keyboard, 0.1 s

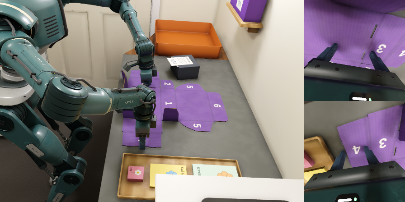R 14 724 701, 3 100 6, 1 -6 100, 57. L 32 723 1018, 14 99 -1, 3 0 100, 100. Base. Camera 738, 4 61 79, 100 -7 0

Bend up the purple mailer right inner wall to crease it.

R> r1 w3 x1
